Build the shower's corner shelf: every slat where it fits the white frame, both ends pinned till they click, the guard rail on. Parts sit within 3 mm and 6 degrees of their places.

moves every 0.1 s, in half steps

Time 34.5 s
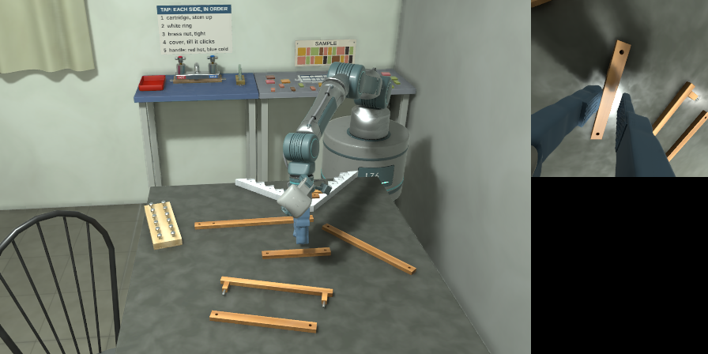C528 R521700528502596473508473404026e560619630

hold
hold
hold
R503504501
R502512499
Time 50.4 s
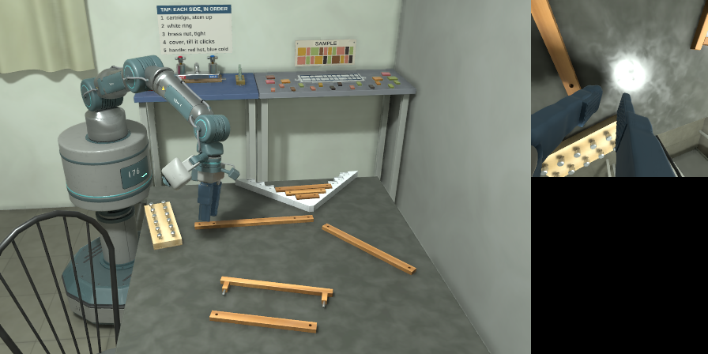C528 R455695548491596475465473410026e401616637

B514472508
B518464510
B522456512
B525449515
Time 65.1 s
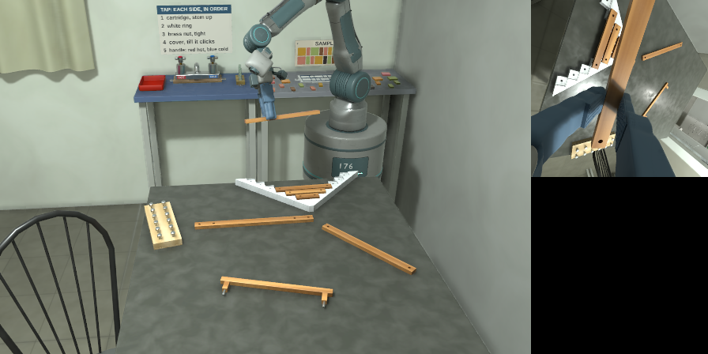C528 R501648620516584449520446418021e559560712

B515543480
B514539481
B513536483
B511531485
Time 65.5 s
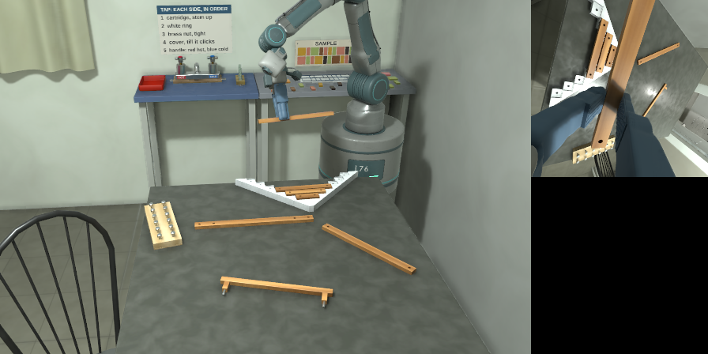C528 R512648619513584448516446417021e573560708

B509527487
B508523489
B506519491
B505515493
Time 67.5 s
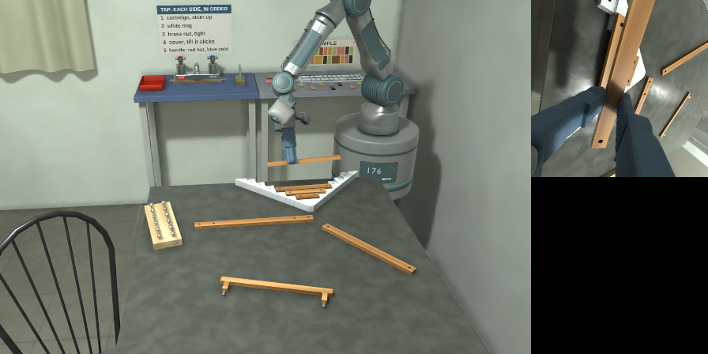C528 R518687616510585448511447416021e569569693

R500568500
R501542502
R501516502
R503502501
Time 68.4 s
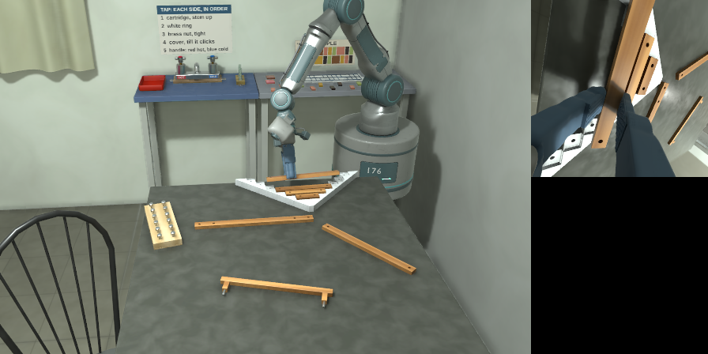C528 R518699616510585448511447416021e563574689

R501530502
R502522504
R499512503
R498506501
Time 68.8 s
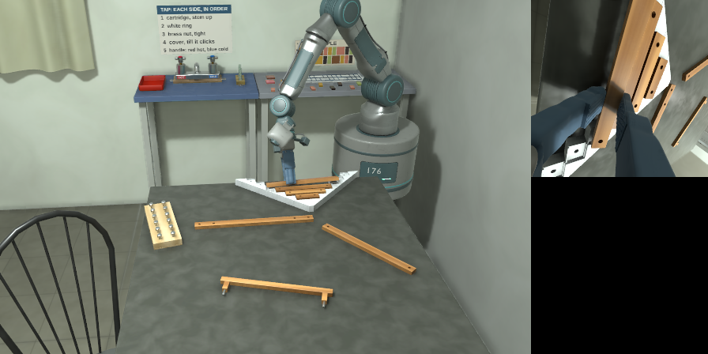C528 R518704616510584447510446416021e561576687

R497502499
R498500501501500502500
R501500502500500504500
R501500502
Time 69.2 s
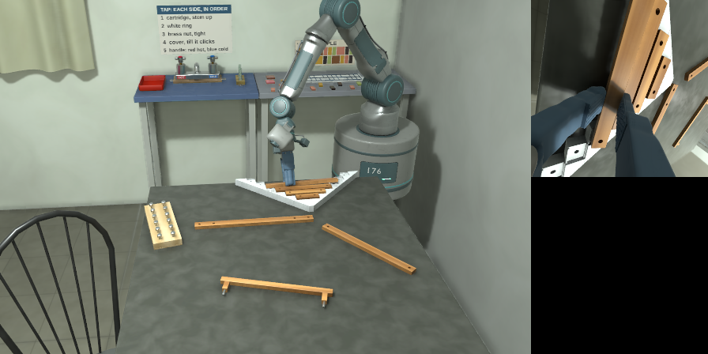C528 R517705616508584447511446416021e560577687

R501500502498500505500
R502500504
R503500505
R503498505
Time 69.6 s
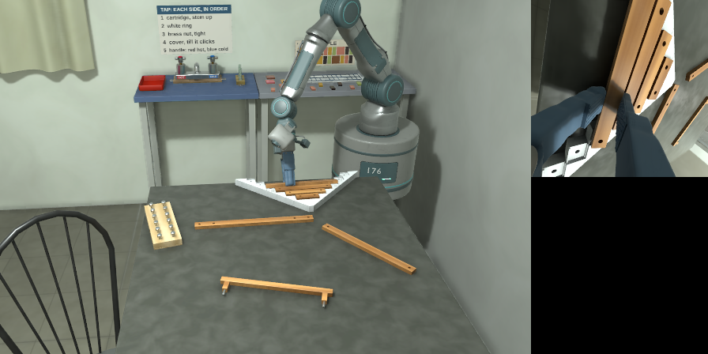C528 R517705616507584446512446417021e560577687

R503498505
hold
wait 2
R503498501500500500510
R501498502500500500505
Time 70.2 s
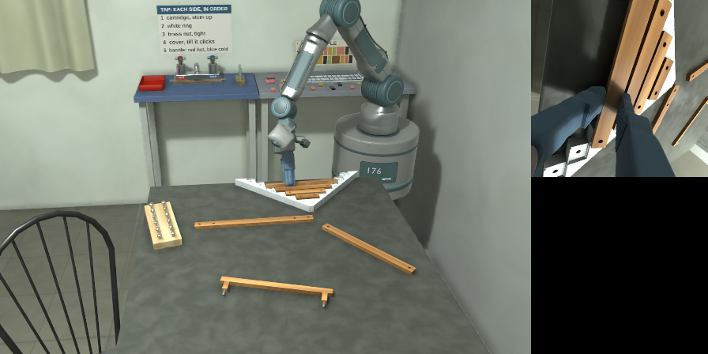C528 R517705617507584446512446417021e560577687

hold
hold
R502492504
R502484504
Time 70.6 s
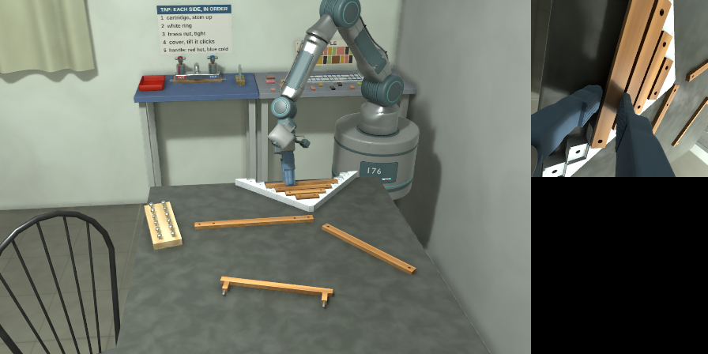C528 R517705616507584446512446417026e560577687

R504468498500502500500
R508454489501504502500
R518448473503508501500
R530454453504514500500
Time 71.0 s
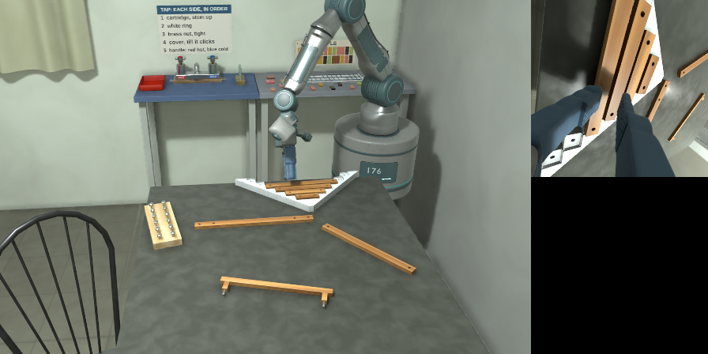C528 R519698614505585447510447416026e566573688

R541468430507522501500
R553484413510530502500
R559492403510532502500
R559494403509534500500
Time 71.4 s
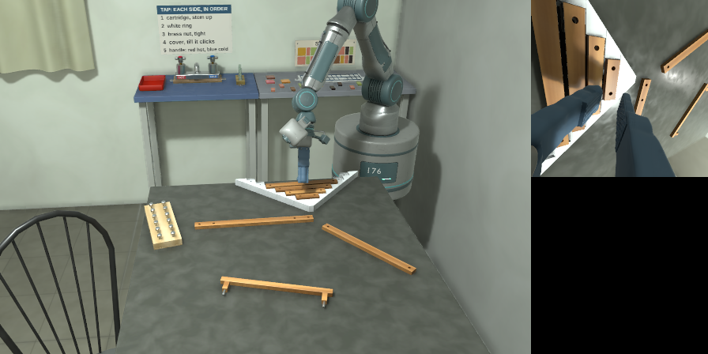C528 R528694598496588452494452412026e575571681

R558496406508534498500
R560496405508534498500
R561500402508532498500
R560504401507534496500
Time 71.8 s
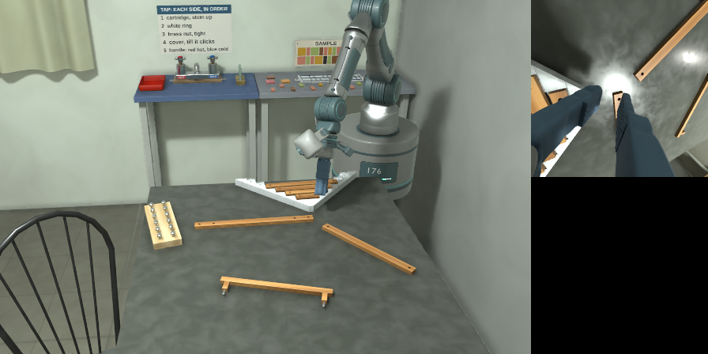C528 R540694578487591460474458413026e583575670

R560508401509536496500
R561512400509536496500
R564512401509534496500
R564516401508534494500
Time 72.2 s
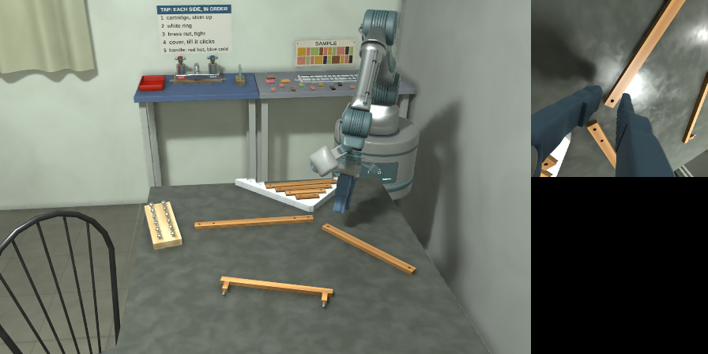C528 R552696557482594470452465419026e589586654

R561514402506534495500
R556514411506532495500
R550510426504526496500
R536506446503518496500
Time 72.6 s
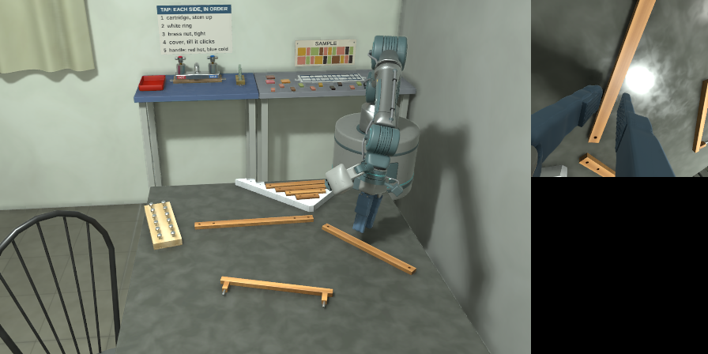C528 R563700539481596479435472430026e594603640

R520502470499510498500
R509498487
hold
R501496502500500500500
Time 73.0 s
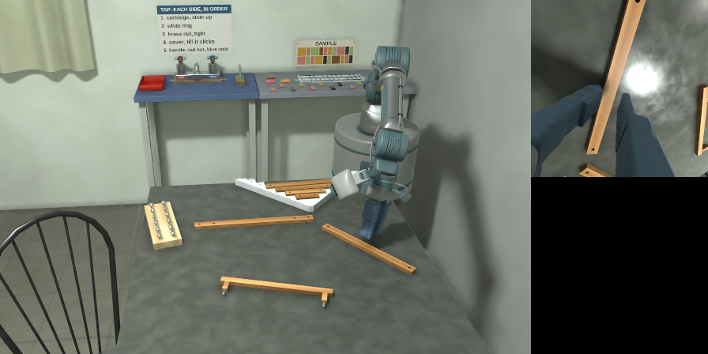C528 R566700535481596480431472433026e595608637

hold
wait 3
R499498503
hold
R499498503
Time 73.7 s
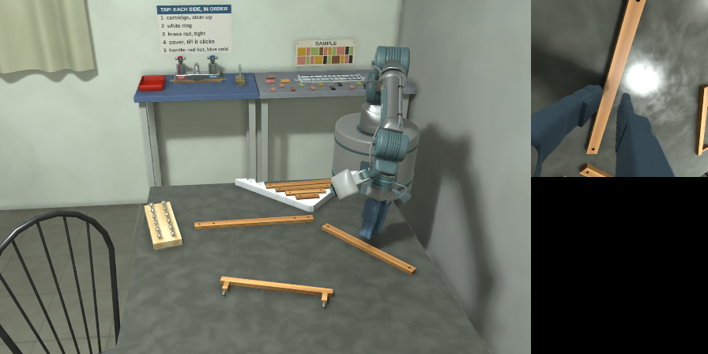C528 R566700535481596481431473433026e595608636

hold
hold
R500504500
R498512501
R496526497
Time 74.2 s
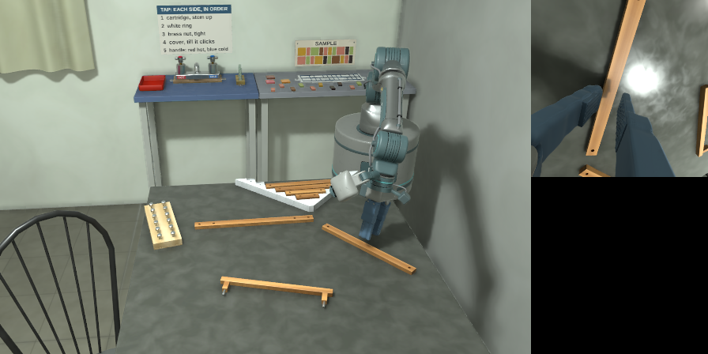C528 R565702535481596481431473433026e595609636

R496534497
R496538497
R497532499
R500522500
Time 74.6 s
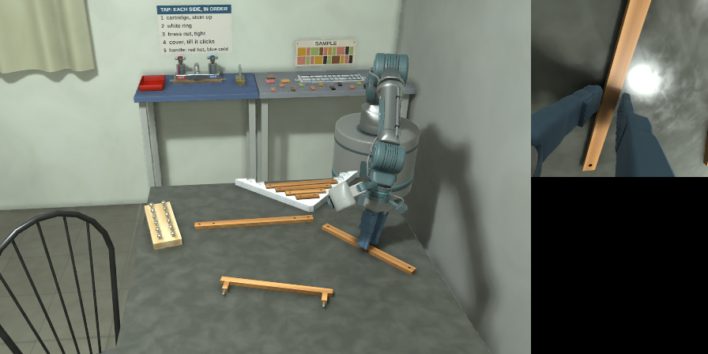C528 R564709534481596481431473433026e594613634

R501510502
R501504502
R501500502
R501500502500500500474
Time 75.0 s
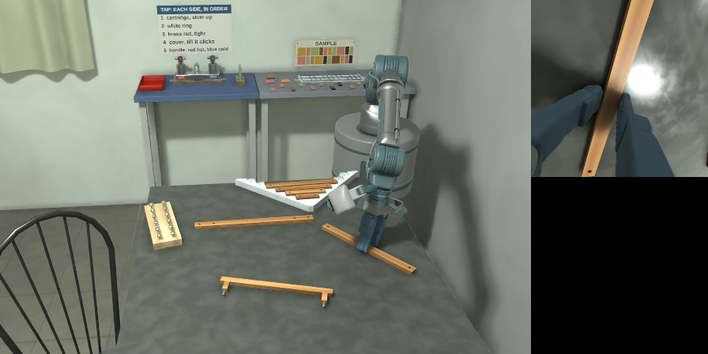C528 R564711534481596480431473433026e594614634

hold
hold
hold
hold
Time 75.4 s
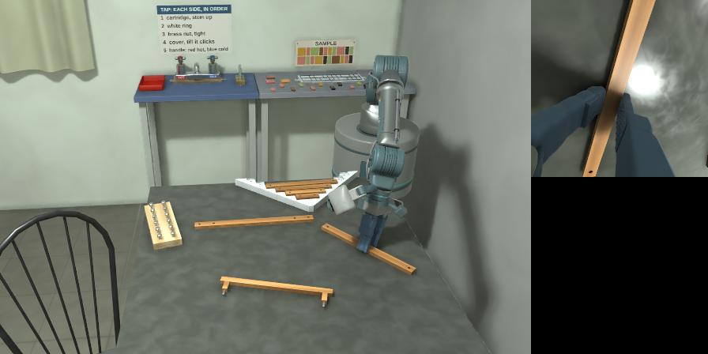C528 R564711534481596480431473433021e594614634

hold
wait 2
R501490502
R502480504
R498460505
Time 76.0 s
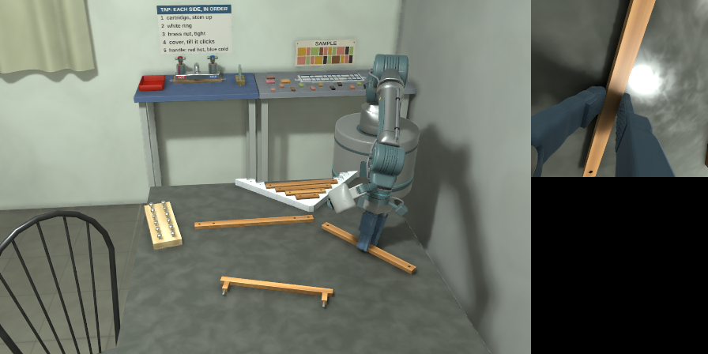C528 R565709534481596481431473433021e594613634

R496444511498498501500
R489438528498492501500
R482446549499486503500
R470460573497480504500
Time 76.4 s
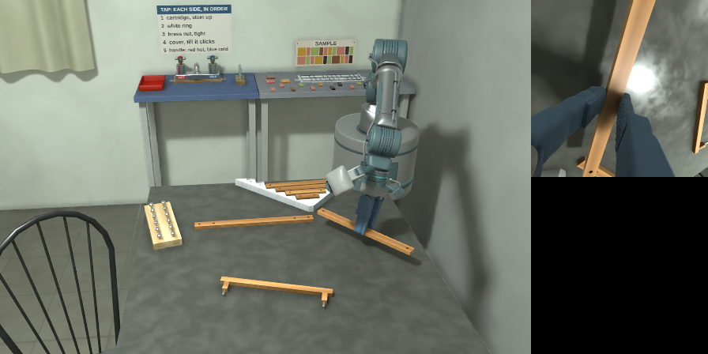C528 R562698540481596478436471429021e593603640

R463472590496474504500
R456480603496470504500
R456482607497468504500
R456484607497468504500
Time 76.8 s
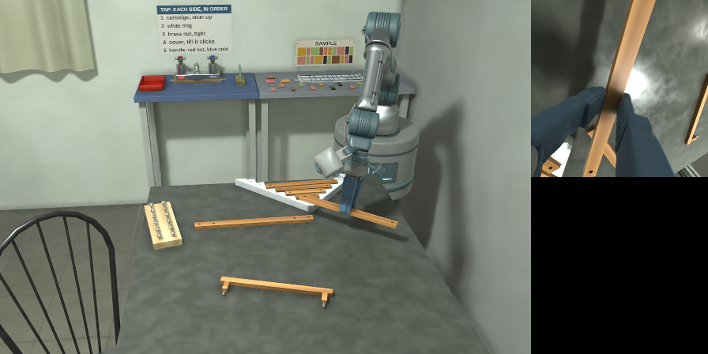C528 R553695560483594471453466418021e590586654

R456484607497468504500
R457486607496470502500
R458490608496470502500
R458496608494468501500
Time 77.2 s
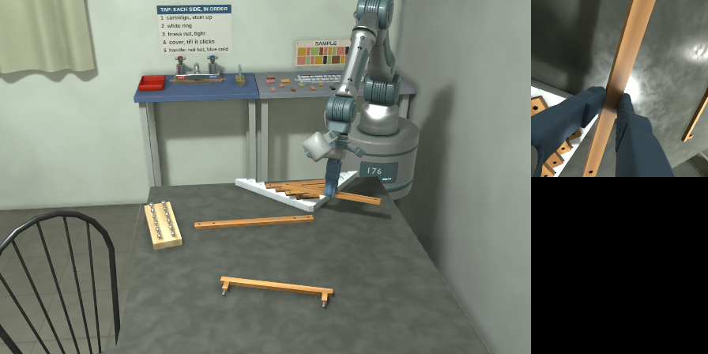C528 R544693582488593464472462412021e585575669

R456500609492468502500
R456504607491468500500
R457506607491468500500
R459506606489466501500
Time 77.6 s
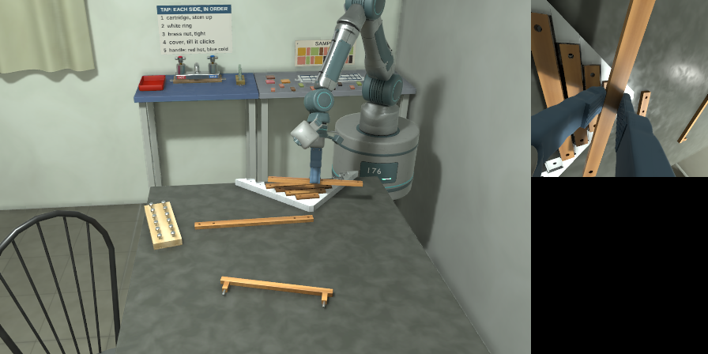C528 R536694600495590457490457410021e580569682

R461506605487468502500
R463508595486470503500
R467510581488474504500
R478508558491482504500
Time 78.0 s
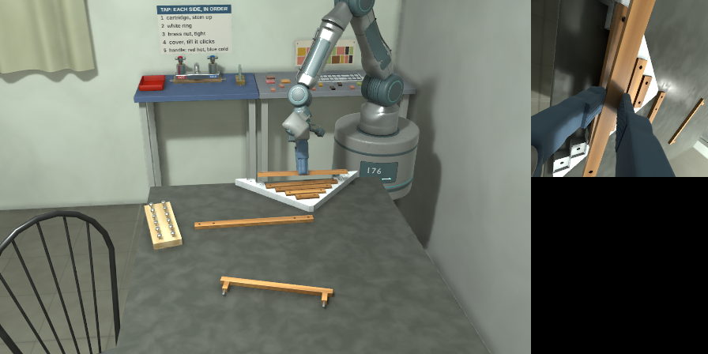C528 R527697621503586449510449415021e573568692

R488504538493488504500
R496500518
R499500507
hold
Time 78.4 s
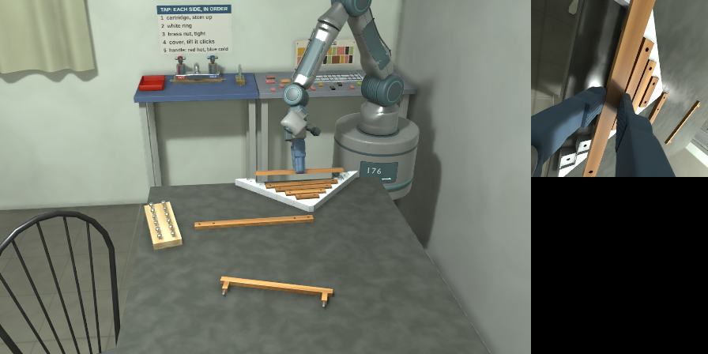C528 R526697625504585447514447416021e570568694

hold
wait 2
R501510502
R502524504497500499500
R502530504
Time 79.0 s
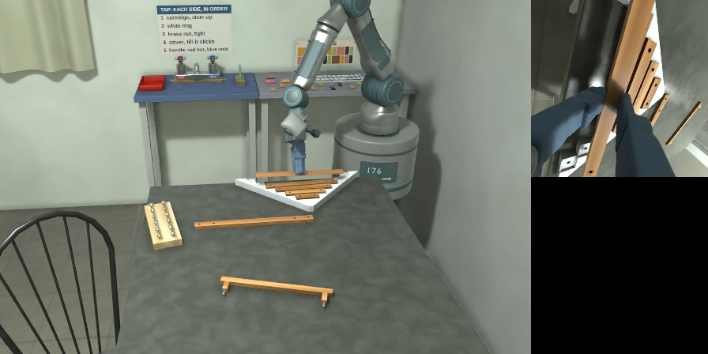C528 R526700625504584446514446417021e569569693

R504522503
R505512502
R507506501
R505502502
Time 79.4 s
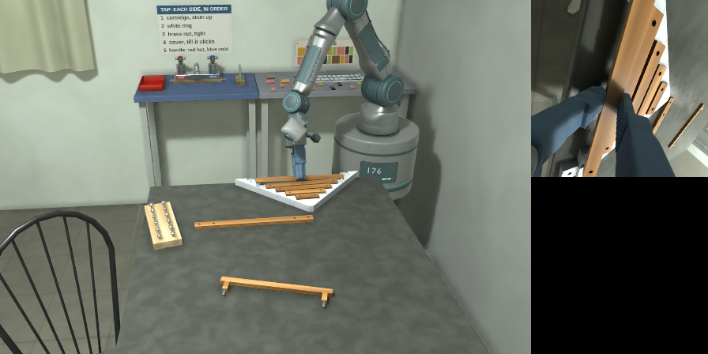C528 R527704625505584446513446417021e566571692

R504502503
R504502503501500497500
R503504501
R501502502500500496500
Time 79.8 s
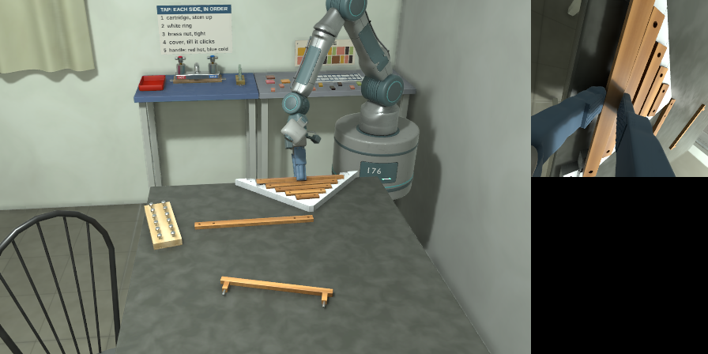C528 R527705625506584446513446417021e566572691

hold
R500498504
R500498504
R500498504
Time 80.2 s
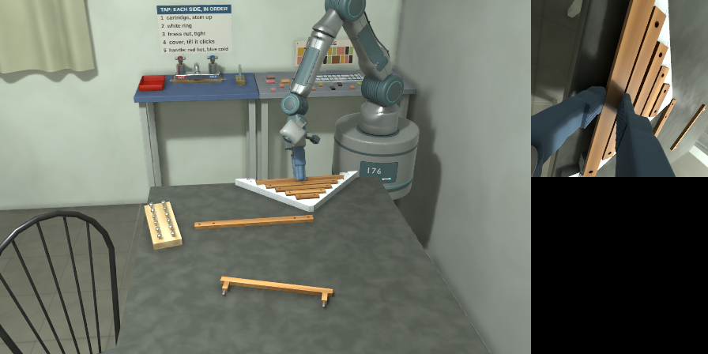C528 R527705625507584446512446417021e565572691

hold
hold
R502498504500500500510
R502498504500500500505
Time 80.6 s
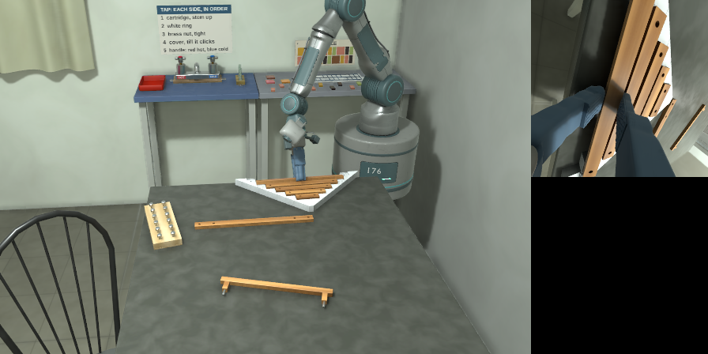C528 R527705625507584446512446417030e565572691

hold
hold
hold
hold
R502496504
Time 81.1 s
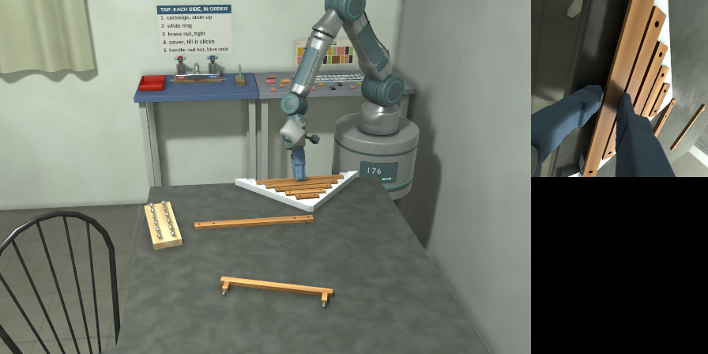C528 R527705625507584446512446417026e565572691

R502490504
R501478502
R497462495
R492450484503500501500
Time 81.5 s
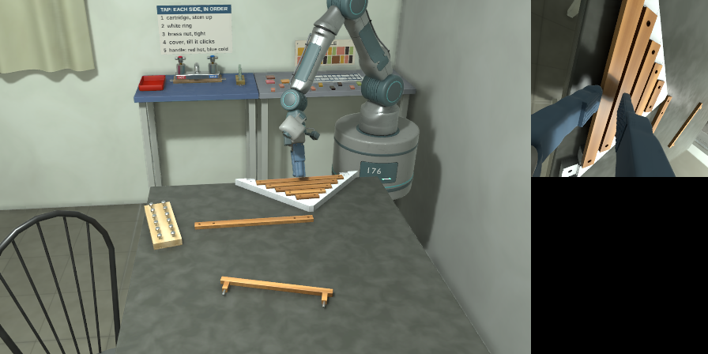C528 R526700625507584446512446417026e567570693

R480452465505500502500
R466460446508500503500
R452476423512502501500
R443488408514502502500
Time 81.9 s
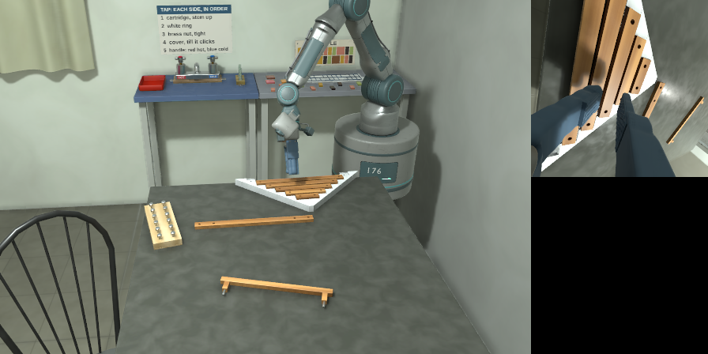C528 R518694612506588452512452413026e568571689

R437496402514502502500
R437500402513502503500
R437504402513502503500
R437510402513502503500
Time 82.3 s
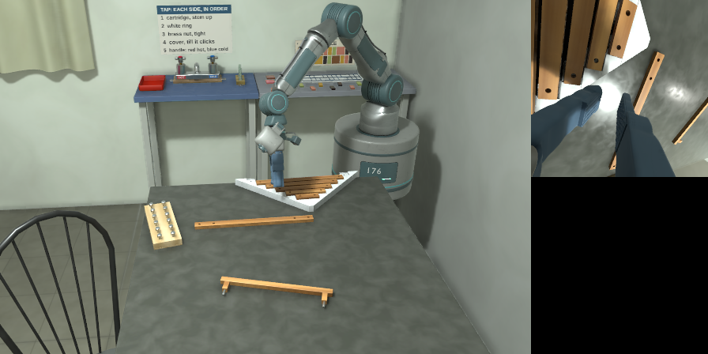C528 R505695592505592462512461409026e561583676

R437516402513502503500
R438518404511502504500
R443518410511502504500
R452516421509502504500
